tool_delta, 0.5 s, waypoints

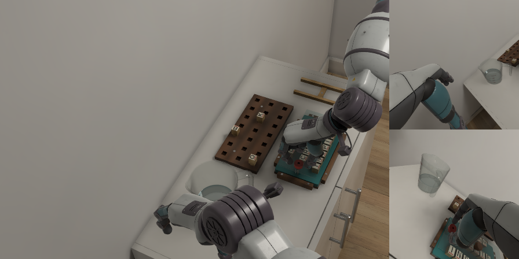R 168 1171 885, -2 100 1, -92 -2 40, 14, tips 20 35 153, 25 82 154, 9 55 87. L -77 936 527, -1 100 -1, 76 0 -65, 119, tips 22 14 152, 30 -130 154, 6 -130 154. Camera 1242, -7 75 65, 100 9 0

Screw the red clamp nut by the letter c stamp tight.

R500500500500500500486t489515500i512486499m500500500 L500500500
